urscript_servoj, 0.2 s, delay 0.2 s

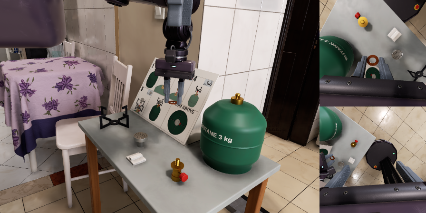R joints 151 29 -117 132 -57 42 -132, 322 -80 453, 0 0 -100, -56 -83 0, 110. L joints 78 41 -92 107 -83 -11 26, 424 148 221, 0 0 -100, -78 63 0, 28. Torso joints 787. Camera 147 -447 450, 34 87 -36, 94 -35 4
servoj([2.6308, 0.4996, -2.0417, 2.3105, -0.9930, 0.7298, -2.3085]) # right
rq_move(0) # right
servoj([1.3693, 0.7172, -1.5998, 1.8705, -1.4564, -0.1916, 0.4617]) # left
rq_move(190) # left
set_torso([0.787])

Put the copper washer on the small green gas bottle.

servoj([2.6271, 0.5017, -2.0401, 2.3130, -0.9945, 0.7259, -2.3075]) # right
servoj([1.6569, 0.5237, -1.7907, 1.5991, -1.3894, 0.0740, 0.6660]) # left
rq_move(201) # left
